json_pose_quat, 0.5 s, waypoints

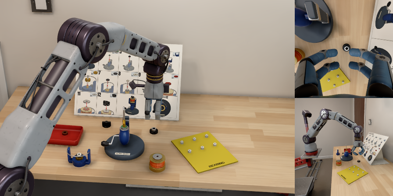R 869 -352 80, -1 1 -100, 100 -2 -1, 25, tips 18 -21 130, 18 20 130, -18 19 130, -18 -19 130. Camera -517 -414 952, 87 5 -50, 7 -100 1
{"arm": {"position": [0.869, -0.352, 0.080], "rotation": [0.006, -0.713, -0.701, -0.002], "gripper": 0.025, "thumb": [0.018, -0.021, 0.130], "index": [0.018, 0.020, 0.130], "middle": [-0.018, 0.019, 0.130], "ring": [-0.018, -0.019, 0.130]}}

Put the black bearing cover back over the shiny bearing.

{"arm": {"position": [0.875, -0.355, 0.031], "rotation": [0.001, -0.666, -0.746, -0.002], "gripper": 0.026, "index": [0.018, 0.021, 0.131], "middle": [-0.018, 0.021, 0.130], "ring": [-0.018, -0.021, 0.130]}}
